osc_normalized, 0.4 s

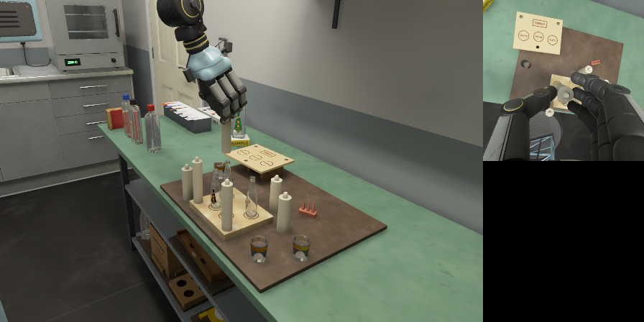R 537 -288 303, 36 -19 -91, -23 -97 11, 24, tips 0 -23 176, 30 21 177, 0 24 179, -30 19 177. Base. Camera -187 -835 550, 76 51 -40, 57 -82 2

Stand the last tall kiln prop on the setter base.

[0.023, -0.348, -0.308, 0.007, -0.004, -0.380, 0.88, 0.000, 0.000, 0.000, 0.000, 0.000, 0.000, 0.000, 0.000, 0.000, 0.000, 0.000, 0.000, 0.000, 0.000, 0.000]
